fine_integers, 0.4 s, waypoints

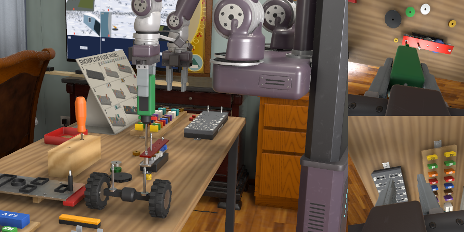R 395 -171 184, 0 0 -100, 98 19 0, 40. L 308 195 235, 0 0 -100, 21 -98 -1, 46. Base. Camera -332 1338 461, 43 -88 -22, -90 -44 2
39453,-17127,18416,20021,24204,90,3954,30809,19503,23496,-31193,-3278,30,4627,0,0,0

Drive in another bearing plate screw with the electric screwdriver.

39449,-17072,18430,20019,24202,85,3954,30948,18516,29042,-31185,-3241,62,3595,8,12,0
